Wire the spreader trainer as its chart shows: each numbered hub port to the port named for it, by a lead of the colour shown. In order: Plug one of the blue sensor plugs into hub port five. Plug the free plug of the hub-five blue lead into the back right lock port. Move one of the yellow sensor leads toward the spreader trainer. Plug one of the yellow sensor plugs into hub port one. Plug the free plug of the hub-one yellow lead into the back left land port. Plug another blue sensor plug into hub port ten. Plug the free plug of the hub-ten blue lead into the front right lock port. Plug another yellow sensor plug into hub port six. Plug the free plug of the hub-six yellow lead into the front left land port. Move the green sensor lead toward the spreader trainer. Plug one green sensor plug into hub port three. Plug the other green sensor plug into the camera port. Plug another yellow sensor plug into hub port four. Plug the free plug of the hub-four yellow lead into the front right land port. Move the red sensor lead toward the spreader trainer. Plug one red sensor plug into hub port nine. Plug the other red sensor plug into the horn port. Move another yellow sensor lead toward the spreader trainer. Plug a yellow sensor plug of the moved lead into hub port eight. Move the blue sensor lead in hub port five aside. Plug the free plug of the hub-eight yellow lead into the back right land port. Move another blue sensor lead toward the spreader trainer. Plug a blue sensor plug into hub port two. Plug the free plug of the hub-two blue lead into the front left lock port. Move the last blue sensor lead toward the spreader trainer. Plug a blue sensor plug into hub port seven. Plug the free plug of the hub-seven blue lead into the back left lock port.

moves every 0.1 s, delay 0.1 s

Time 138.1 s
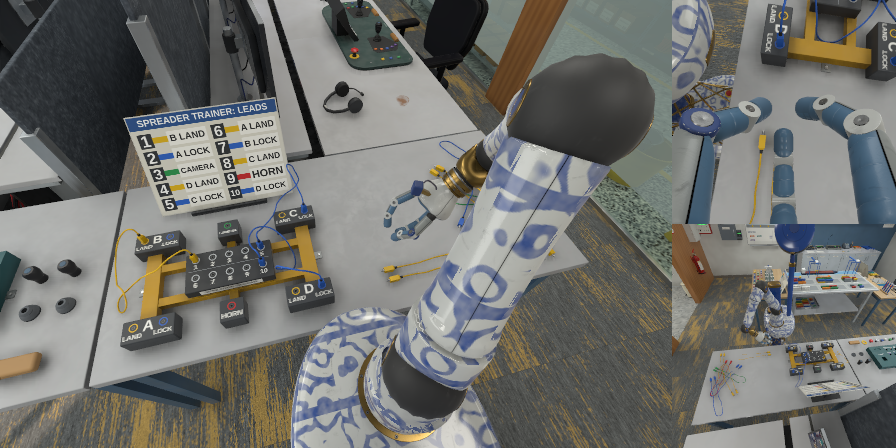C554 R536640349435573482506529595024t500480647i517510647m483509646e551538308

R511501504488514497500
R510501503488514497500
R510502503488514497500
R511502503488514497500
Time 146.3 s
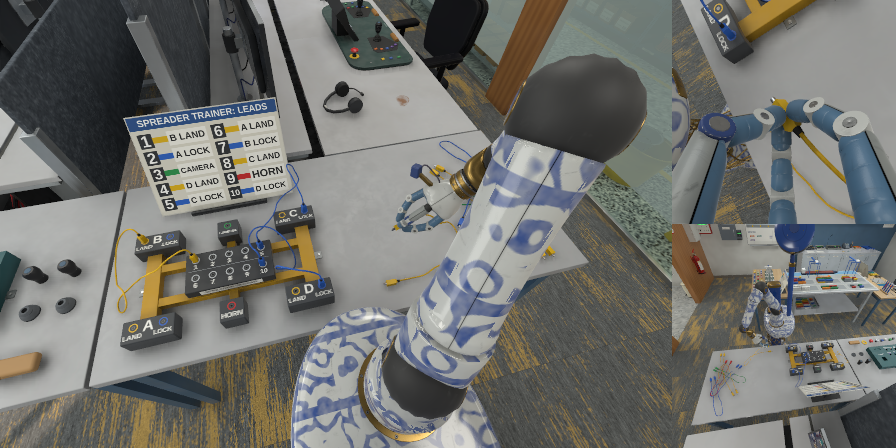C554 R542644358439579498556545569005t500493645i512504646m488504647e550538308

R501462506514489498500
R501463505514489498500
R501462505514488497500t500503499
R500461505514488497500i480496490
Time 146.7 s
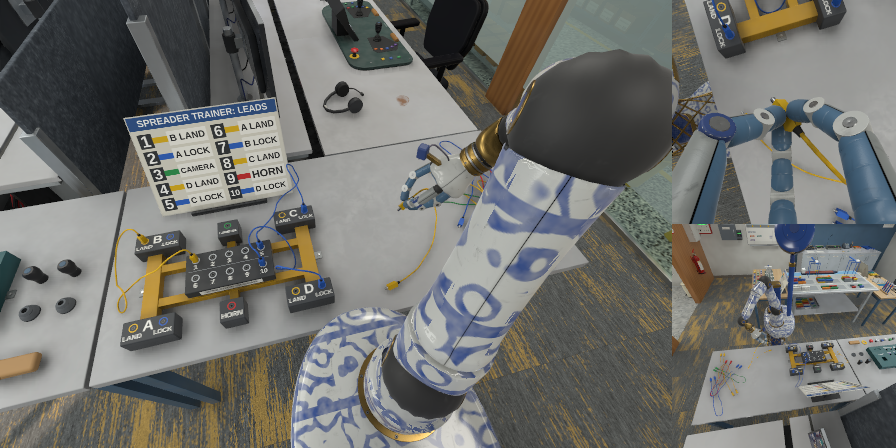C554 R542627360442581506545526586005t500493645i512504646m489504647e545532297

R500461504513488497500
R501461504513488497500
R501460504513487496500i480496489
R500461503513487496500t500502499
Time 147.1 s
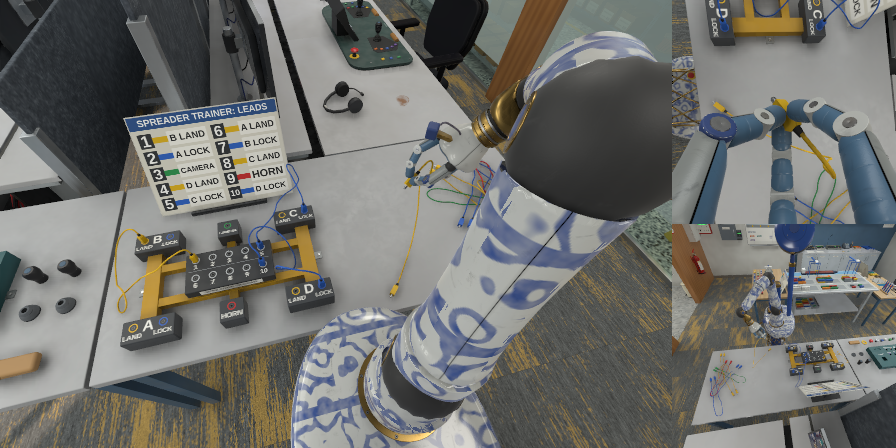C554 R543610362445583512529505596005t500493645i512505647m489504647e540529289

R500461503513487496500m521496489
R500461503513488496500
R500462502513488495500
R500462502513488495500
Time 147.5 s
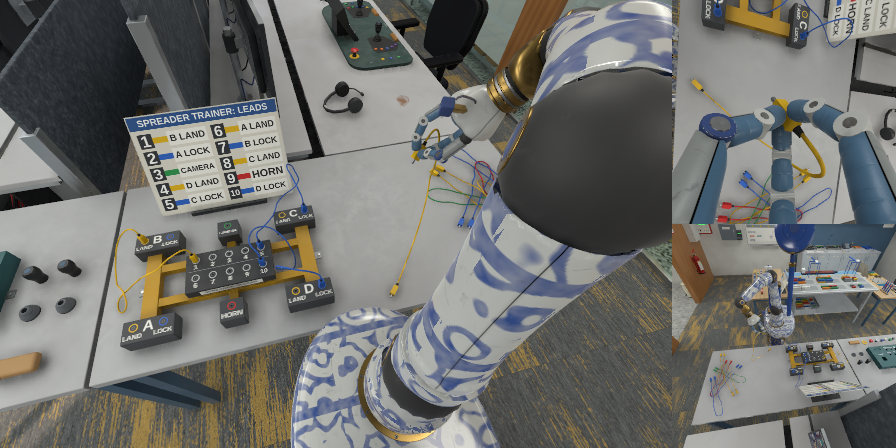C554 R543593364448583518510485598005t500493645i512505647m489504647e537528283

R500462502513488495500m521497488
R501463502513488494500
R500462501513488494500
R500463502513489494500t500501499
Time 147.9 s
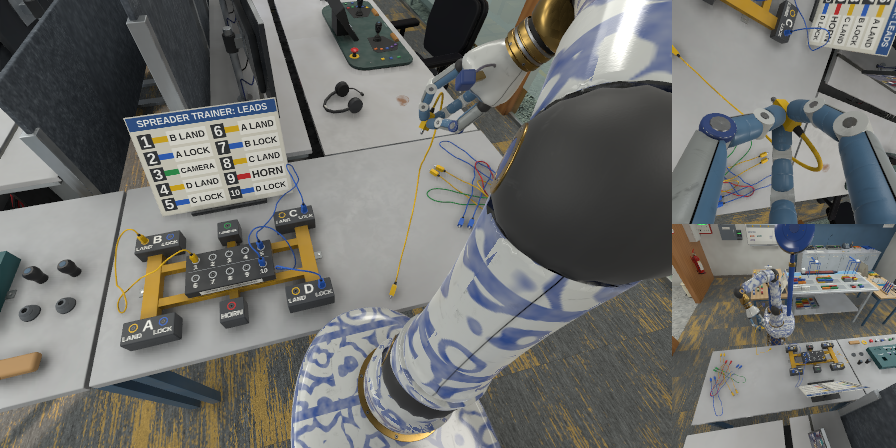C554 R543577365451584525490466593005t500493645i512505647m489504647e534528278

R500463502513489493500i479496488
R500463502513489492500
R500464502513489492500
R500466501512490492500
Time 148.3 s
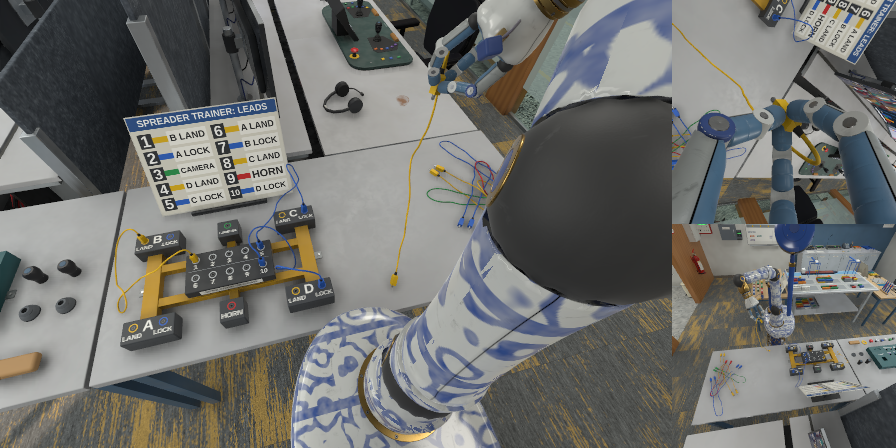C554 R543560366456583534471451582006t500492645i512505646m489504647e533527276

R500471501512492492500
R499476501511494492500
R499483500509496494500m521496488
R500488501506497496500
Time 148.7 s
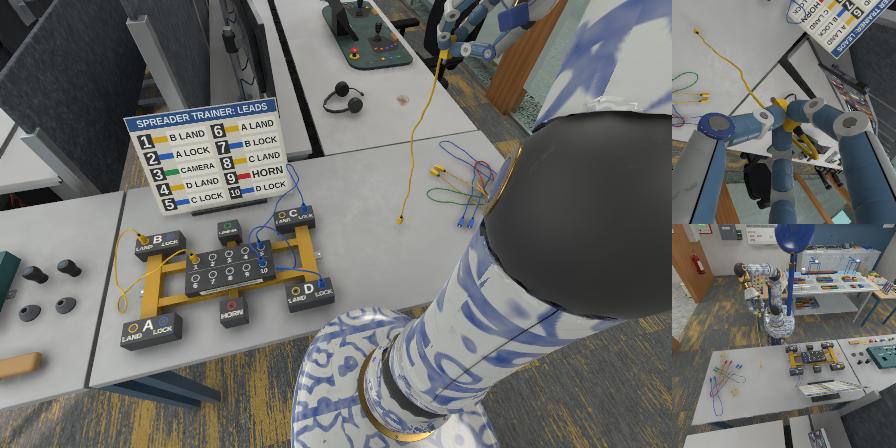C554 R544548367462582543454443568006t500492645i512505646m489504647e532527274

R500493501
R500498500501500499500
R500500500
hold
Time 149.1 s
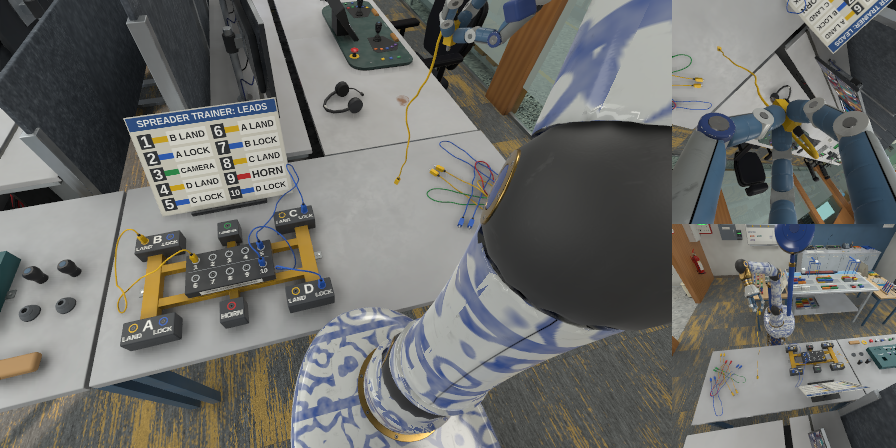C554 R543544367464581546450441564006t500492645i512505646m489504646e531527273

hold
hold
hold
hold
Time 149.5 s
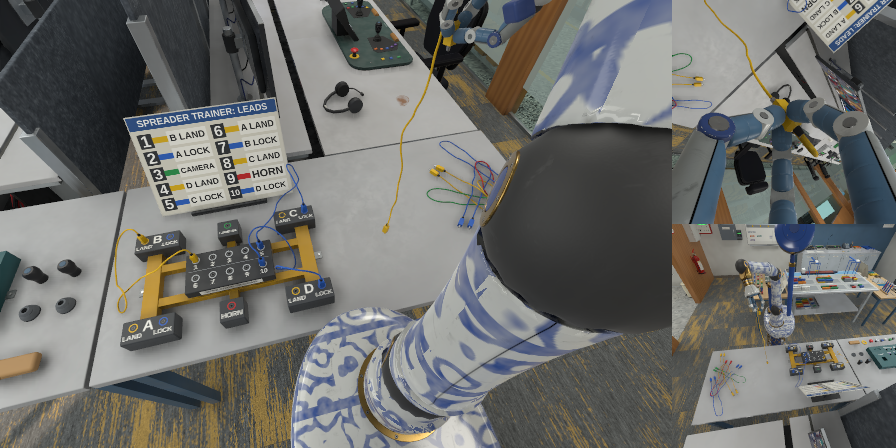C554 R544544367464581546450441564006t500492645i512505646m489504646e531527273

hold
R494506503499495500500
R488513506498490501500
R481519509496486502500
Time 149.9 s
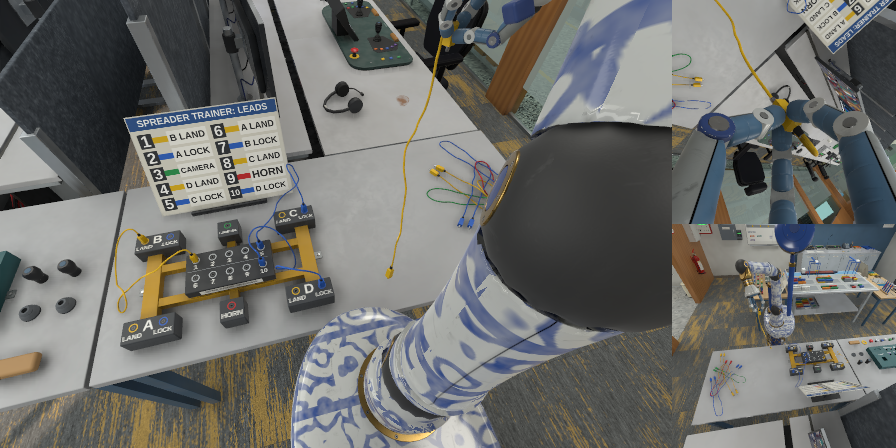C554 R543545367463581545448442563006t500492645i512505646m489504646e531527274

R476523509494484502500
R468528506493485503500
R461532502492487504500
R458532497493490504500
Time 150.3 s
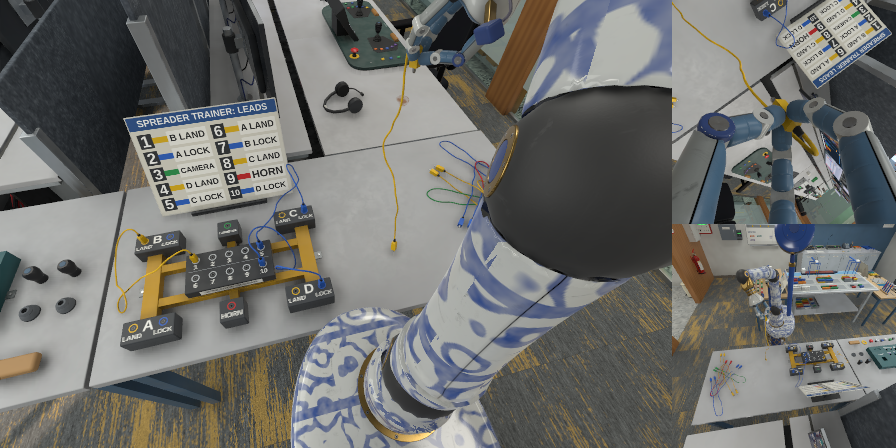C554 R532555370452583529437445555006t500492645i512505646m489504646e534528280

R457532495493492503500
R457531494493494500500
R457531493493495498500
R457531492495496499500
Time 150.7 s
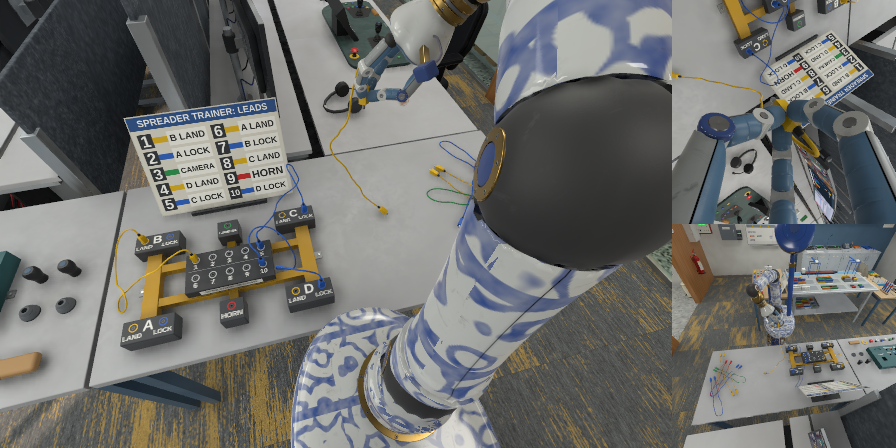C554 R513570368446583513432448552006t500492645i512505646m489504646e532528281

R458531492497496501500
R457531491498497500500
R457531491499497498500
R457530490501498497500
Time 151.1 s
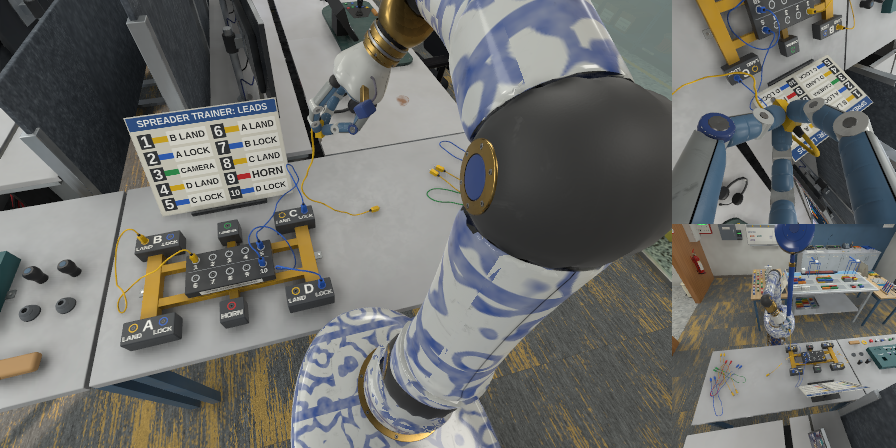C554 R494584364446584504429452551006t500492645i512505646m489504646e530528281

R456530489502498497500
R456529488501498498500
R456528488501498498500
R456528488502498498500
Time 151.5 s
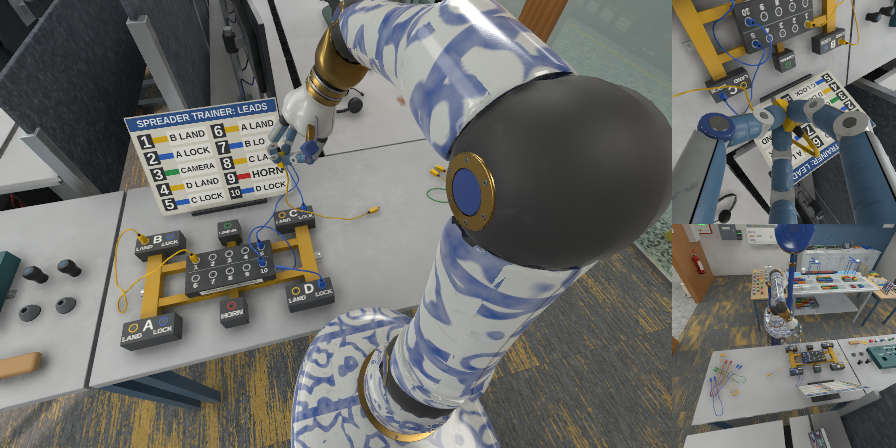C554 R475597360450586503425455548006t500492645i512505646m489504646e528528281

R456528487502498497500
R455528486502498496500
R456527486503498497500
R455527485503498500500
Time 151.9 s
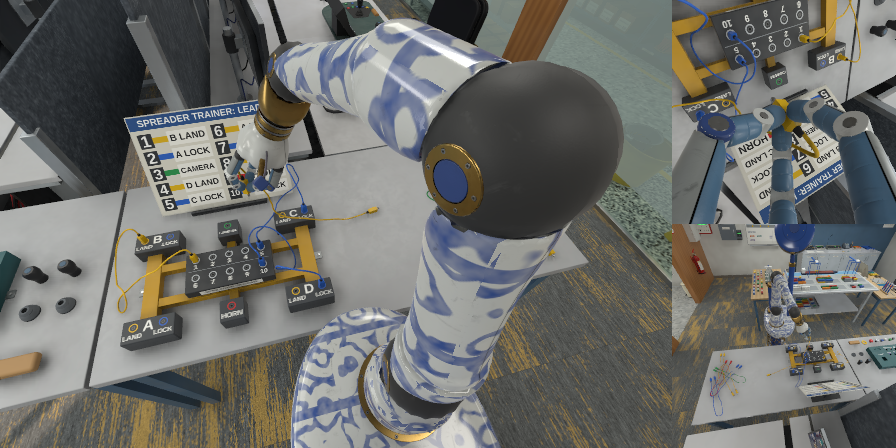C554 R456610354454589503421458544006t500492645i512505646m489504646e525529287

R456527485503498502500e491506522
R456527485504499504500
R456527484505499505500
R458527484506499506500
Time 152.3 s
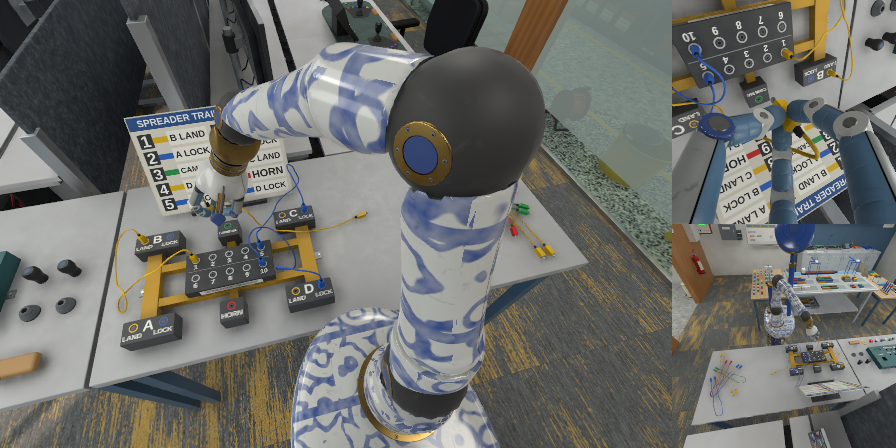C554 R437622348453588506420455540006t500492645i512505646m489504646e521531296

R461529486507500506500
R466531488508500506500i479495488
R470533489508500505500
R478534492507500504500
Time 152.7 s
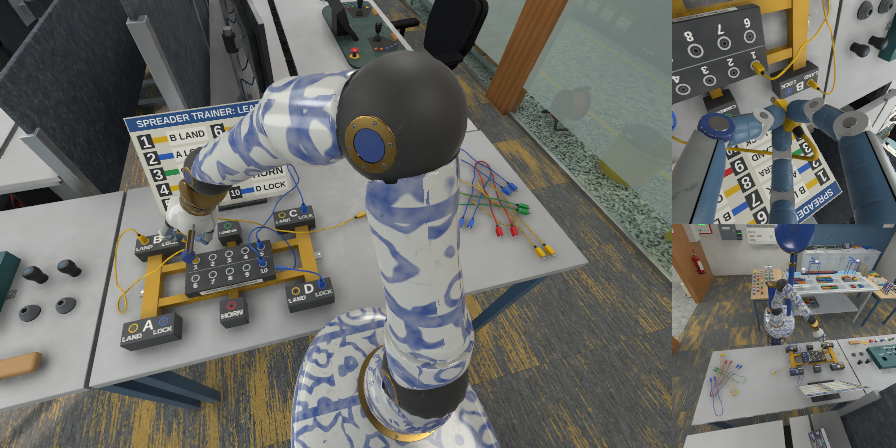C554 R420635342447584513423446534006t500492645i512505646m489504646e512535302

R484536494505501504500
R491535497504501504500
R496535499504501503500
R500534501503501503500
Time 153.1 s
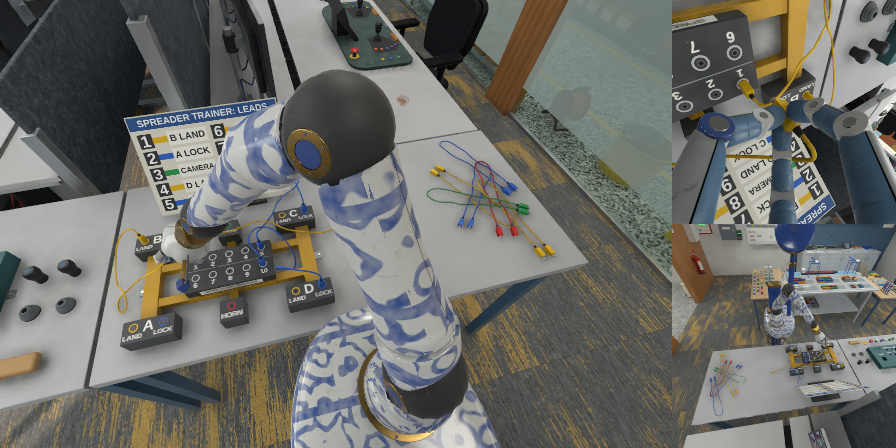C554 R412650339442579519426439530006t500492645i512505646m489504646e500541307

R501534501503501502500
R501531502
R500526500
R501515501t500502499
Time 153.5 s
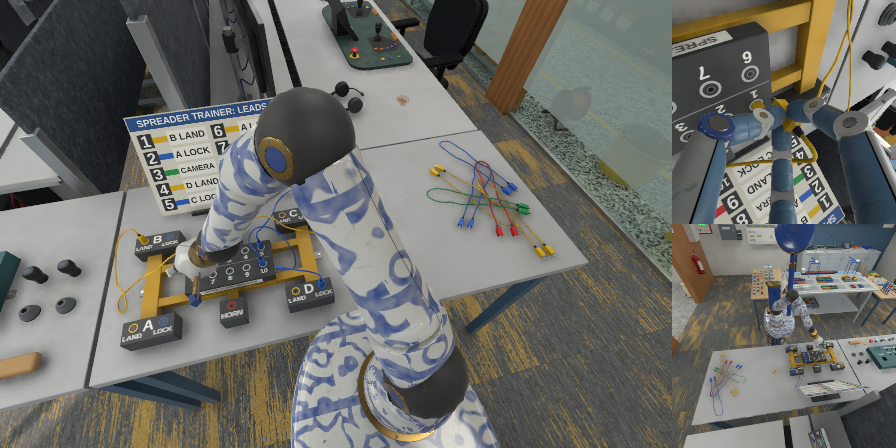C554 R412664339440577522428436528006t500492645i512505646m489504646e493548313

hold
hold
hold
R500504499501501501500
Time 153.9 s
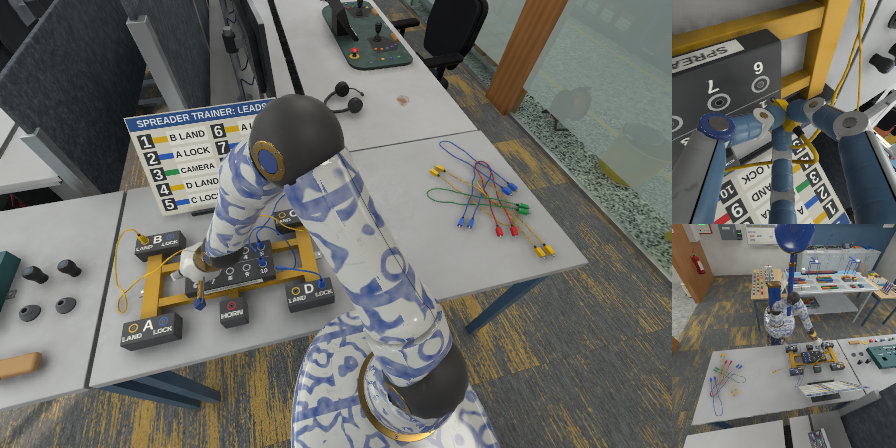C554 R412668339440577523428436528006t500492645i512505646m489504646e491551315

R500509499502501501500
R500510499502501501500
R501509500
R501507500
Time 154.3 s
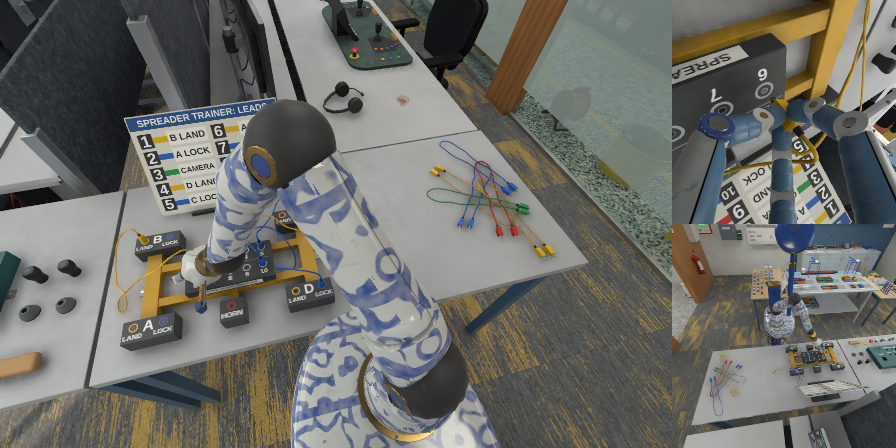C554 R412671339440576525429435527006t500492645i512505646m489504646e489553315

R500507500
R500507500
R500506500
hold
